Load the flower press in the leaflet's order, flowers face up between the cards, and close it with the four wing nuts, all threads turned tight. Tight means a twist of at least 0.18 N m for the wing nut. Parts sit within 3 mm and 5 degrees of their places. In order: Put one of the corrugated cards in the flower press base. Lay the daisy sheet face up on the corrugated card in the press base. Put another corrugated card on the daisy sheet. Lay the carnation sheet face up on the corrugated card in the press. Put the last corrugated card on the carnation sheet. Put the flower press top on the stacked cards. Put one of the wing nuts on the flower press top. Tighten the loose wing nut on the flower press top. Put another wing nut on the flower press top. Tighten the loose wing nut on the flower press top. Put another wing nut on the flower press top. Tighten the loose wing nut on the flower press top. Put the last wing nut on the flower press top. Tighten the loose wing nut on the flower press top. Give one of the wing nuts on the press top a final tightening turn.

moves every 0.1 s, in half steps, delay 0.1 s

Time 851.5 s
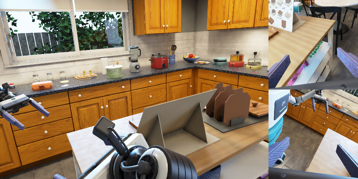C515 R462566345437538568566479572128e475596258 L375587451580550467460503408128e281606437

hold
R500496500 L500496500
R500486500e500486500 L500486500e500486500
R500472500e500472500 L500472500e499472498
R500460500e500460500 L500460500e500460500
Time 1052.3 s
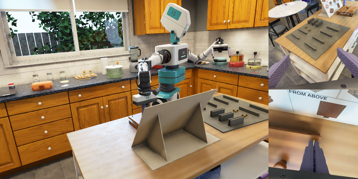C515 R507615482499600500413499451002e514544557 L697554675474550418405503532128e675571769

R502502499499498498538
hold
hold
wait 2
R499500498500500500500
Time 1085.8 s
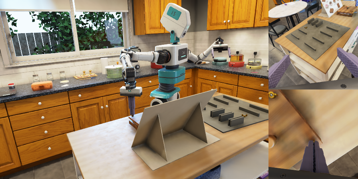C515 R488615517500600501407500536002e482529589 L697554675474550418405503532128e675571769

R502502499500616500500
R502502499500616500500
R502502499500616500500
R502502499500618500500
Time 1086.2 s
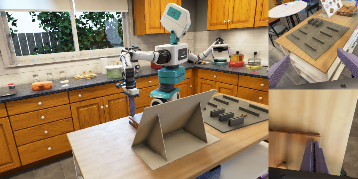C515 R488615517500600501476500597002e483526588 L697554676474550418405503532128e675571769

R502502499500618500500
R502502499500616500500
R502502499500616500500
R502502499500616500500
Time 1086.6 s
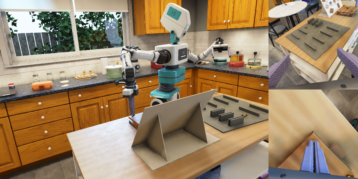C515 R488615517500600500560500580002e484523588 L697554676474550418405503532128e675571769

R502502499500616500500
R502502499500618500500
R502502499500618500500
R501502497500616500500
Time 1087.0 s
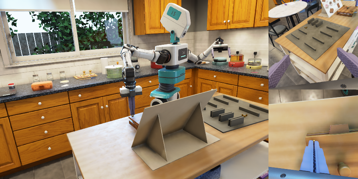C515 R488615517500600500599500514002e485521587 L697554676474550418405503532128e675571769

R501502497499616498500
R501502497499618498500
R501502497499618498500
R501502497500616500500
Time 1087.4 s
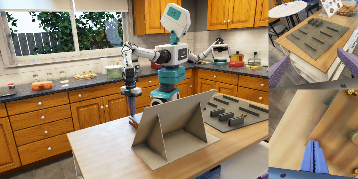C515 R488615517500600500573500432002e487517586 L697554676474550418405503532128e675571769

R501502497500616500500
R501502497499618498500
R501502497499618498500
R501502497500616500500
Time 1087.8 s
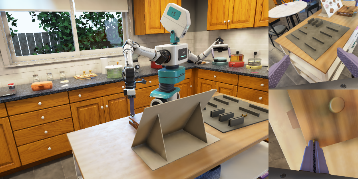C515 R488615517500600500493500400002e490513584 L697554676474550418405503532128e675571769

R502502499500616500500
R502502499498590501500
R500502500498544501500
hold
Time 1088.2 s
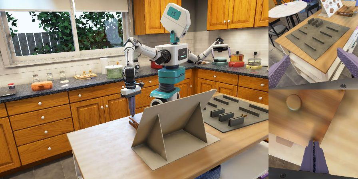C515 R488615517499600500421499439002e493509581 L697554676474550418405503532128e675571769

hold
R502502499500498500538
hold
hold
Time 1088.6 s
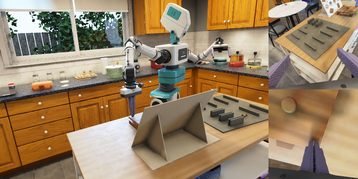C515 R489615517499600500420499440012e493509581 L697554676474550418405503532128e675571769

R497500499500500500500
hold
hold
R500500500500492500500
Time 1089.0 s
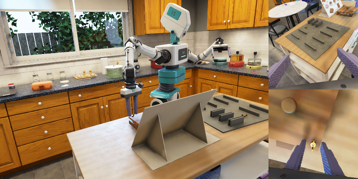C515 R489615517499600500420499440040e493510581 L697554675474550418405503532128e675571769

R500500500500450500500
R501500502500406500500
R500500500500388500500
R500500500500384500500
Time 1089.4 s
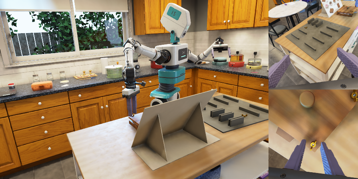C515 R489615517500600499467499406040e490512584 L697554675474550418405503532128e675571769

R500500500500382500500
R500500500501382502500
R500500500501384502500
R500502500500384500500
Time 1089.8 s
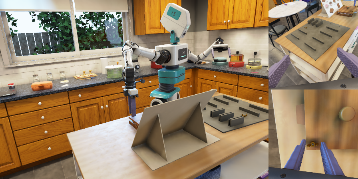C515 R489615517500600499543499410040e488516585 L697554675474550418405503532128e675571769

R500502500500384500500
R500500500500384500500
R500500500500384500500
R500500500501384502500
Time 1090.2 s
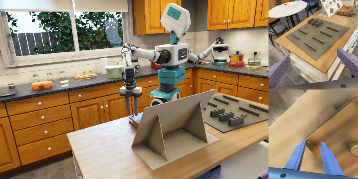C515 R489615517501600499597499476040e485520587 L697554675474550418405503532128e675571769

R500500500501382502500
R500500500500382500500
R500500500500384500500
R500500500500384500500
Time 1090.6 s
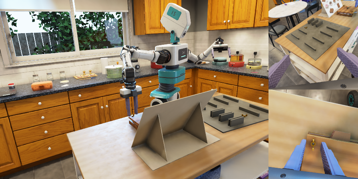C515 R489615517501600500579499561040e484523588 L697554675474550418405503532128e675571769

R500500500500384500500
R500500500500384500500
R500500500500382500500
R500500500500382500500
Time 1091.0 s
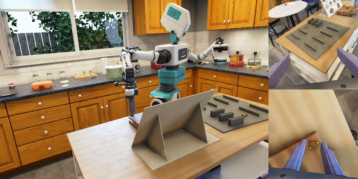C515 R489615517500600501491499600040e483527588 L697554675474550418405503532128e675571769

R500500500498384501500
R500500500498384501500
R498500501500384500500
R500500500500392500460
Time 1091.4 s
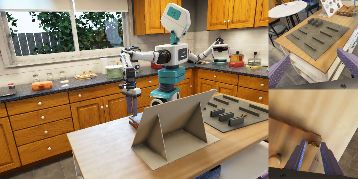C515 R488615517500600500417500556040e482529589 L697554675474550418405503532128e675571769

R500502500500432500500
R500500500
hold
R502500499500500500500
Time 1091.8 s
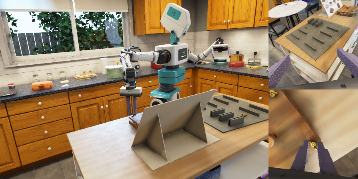C515 R488615517499600500404499529002e482529589 L697554675474550418405503532128e675571769

hold
hold
hold
R502500499500508500500
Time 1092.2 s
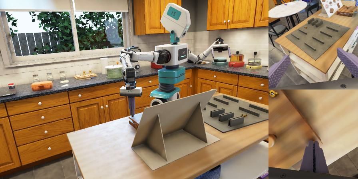C515 R488615517499600500404499529002e482529589 L697554675474550418405503532128e675571769

R502500499500550500500
R502500499499594498500
R502500499499612498500
R502500499500616500500
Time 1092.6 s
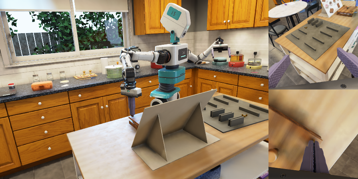C515 R488615517500600500436500577002e482528589 L697554675474550418405503532128e675571769

R502500499500618500500
R502500499500618500500
R502500499500618500500
R502500499500618500500
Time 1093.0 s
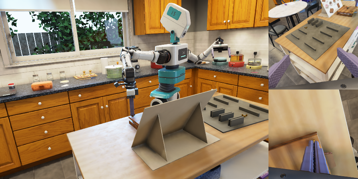C515 R488615517500600501520499598002e483525588 L697554675474550418405503532128e675571769

R503500498500616500500
R503500498500616500500
R503500498500618500500
R502500496500618500500
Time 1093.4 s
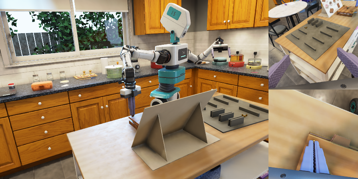C515 R488615517500600500589500546002e484522587 L697554676474550418405503532128e675571769

R502502496500616500500
R501502497500616500500
R501502497500618500500
R501502497500618500500
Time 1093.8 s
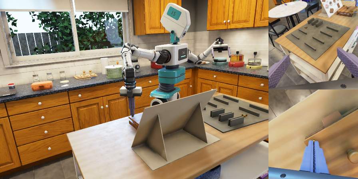C515 R488615517500600500596500471002e486520586 L697554676474550418405503532128e675571769

R501502497499616498500
R501502497499616498500
R501502497500618500500
R501502497500618500500
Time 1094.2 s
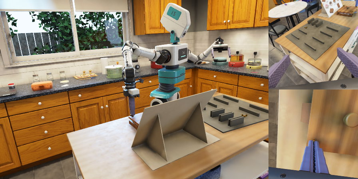C515 R489615517500600500537500407002e488516585 L697554676474550418405503532128e675571769

R501502497500616500500
R501502497498616501500
R499502498498618501500
R499502498500610500500
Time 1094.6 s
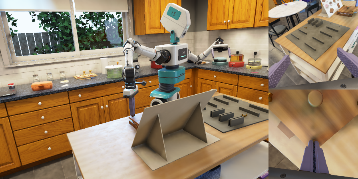C515 R489615517500600500442500419002e492511582 L697554676474550418405503532128e675571769

R500502500500568500500
hold
hold
R500500500500500500500
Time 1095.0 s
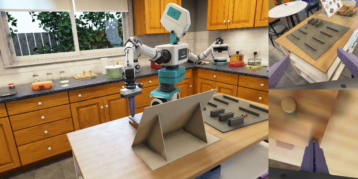C515 R488615517500600500420500440002e493510581 L697554675474550418405503532128e675571769

hold
R500502500500500500538
hold
hold
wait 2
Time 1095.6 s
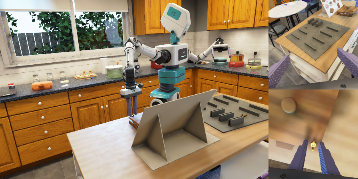C515 R489616517500600500420500440040e493510581 L697554675474550418405503532128e675571769

R500498500
R499498498500492500500
R499500498500450500500
R500500500500408500500
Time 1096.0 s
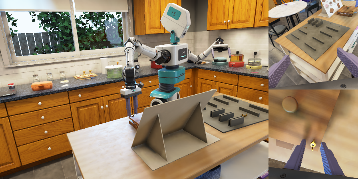C515 R488615517500600500431500428040e492511582 L697554675474550418405503532128e675571769

R500500500500388500500
R500500500500384500500
R500500500500386500500
R501500502500386500500
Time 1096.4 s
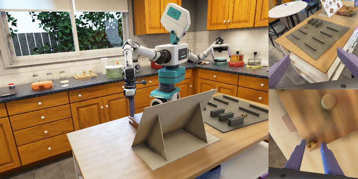C515 R488615517500600499510499400040e489515584 L697554675474550418405503532128e675571769

R500500500500384500500
R500500500501384502500
R500502500501386502500
R500502500500394500460
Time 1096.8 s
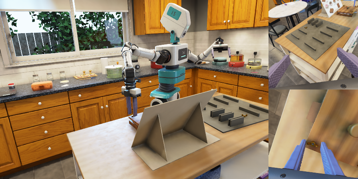C515 R489615517500600500583500444040e486519586 L697554675474550418405503532128e675571769

R500500500500434500500
R500500500500476500500
hold
hold
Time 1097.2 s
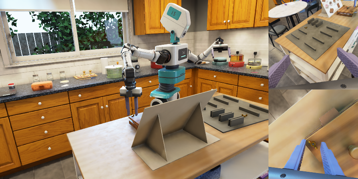C515 R489615517500600500596500471040e485520587 L697554675474550418405503532128e675571769

hold
hold
R502500499
hold
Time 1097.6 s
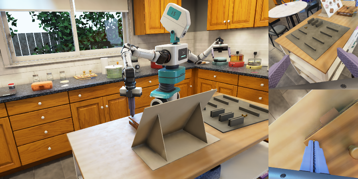C515 R488615517500600500596500471002e485520586 L697554675474550418405503532128e675571769

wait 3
R502500499500500500505
R502500499500508500500
R502502499500548500500
R502504499500584500500
R502506499499564498500
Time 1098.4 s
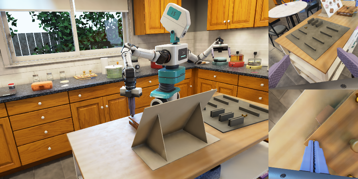C515 R488615517500600500581500441002e486519586 L697554676474550418405503532128e675571769

R502506499499524498500
hold
R502506499500500500500
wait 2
R502506499500548500500
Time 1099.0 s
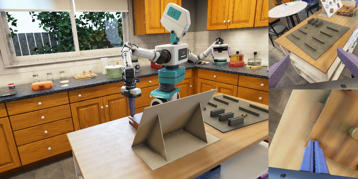C515 R488615517500600500574500432002e486518586 L697554676474550418405503532128e675571769

R502506499500590500500
R502506499500566500500
R502506499500524500500
hold
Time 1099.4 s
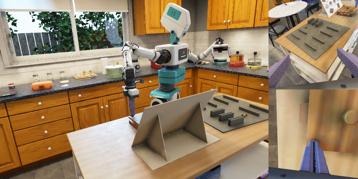C515 R488615517500600500539500408002e488517585 L697554676474550418405503532128e675571769

hold
R502506499500552500500
R502506499500592500500
R502506499500568500500
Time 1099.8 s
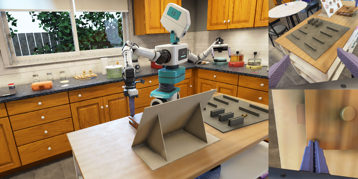C515 R488615517500600500524500403002e488516585 L697554676474550418405503532128e675571769

R502506499500526500505
hold
hold
hold
hold
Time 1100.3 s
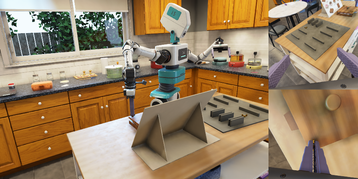C515 R488615517499600500495500400003e489515584 L697554676474550418405503532128e675571769

hold
R502506499499550498500
R502506499499588498500
R502506499500566500505
hold
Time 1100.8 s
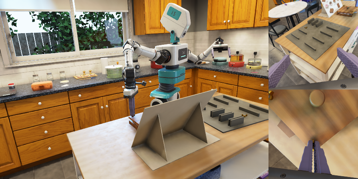C515 R488616517499600500457499410006e491513583 L697554676474550418405503532128e675571769

R502506499500508500505
hold
hold
hold
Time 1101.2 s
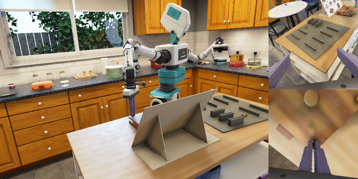C515 R488616517499600500455499411006e491513583 L697554676474550418405503532128e675571769

hold
R502506499499530498500
R502506499499554498500
R500504500500540500505
hold
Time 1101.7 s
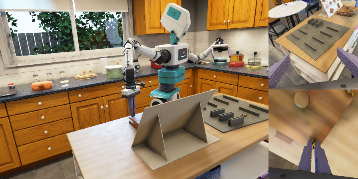C515 R488616517499600499437499422008e491512583 L697554676474550418405503532128e675571769

R502504499500508500500
hold
R500504500500504500505
hold
hold
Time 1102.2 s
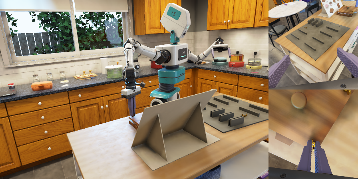C515 R488616517499600499435499424009e492511582 L697554676474550418405503532128e675571769

R500504500502504499517
hold
hold
hold
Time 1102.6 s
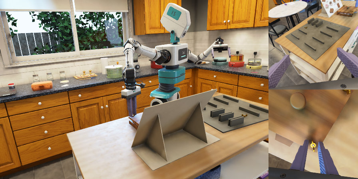C515 R489616517500600500433500425026e492512582 L697554675474550418405503532128e675571769

R500496500
R499486498
R500472500
R498458501
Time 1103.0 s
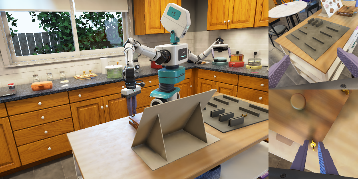C515 R489614516500600500433500425026e492511582 L697554675474550418405503532128e675571769

R498458501
R500468500
R500482500
hold
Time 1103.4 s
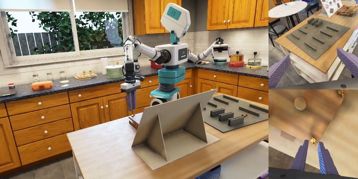C515 R489606517499600500433500425026e492508585 L697554675474550418405503532128e675571769

hold
R500500500
hold
B500500505
B500500518
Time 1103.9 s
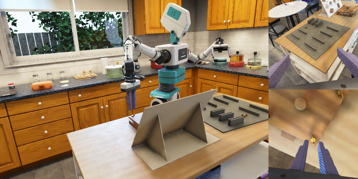C515 R489606517499600500433500425026e492508585 L697554676474550418405503532128e675571769

R502500499 B500500535
R503500498 L501500502 B500500550
R504500500 B500500558
L499500503 B500500559
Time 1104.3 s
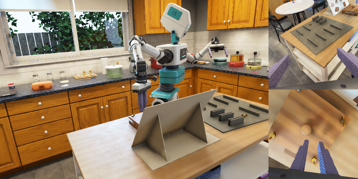C515 R513606506500600500445500417026e507508574 L697554693486550415402503518128e661571782

B500500552
B500500538
R497500499 L501500497 B500500520
R497500499499500498500
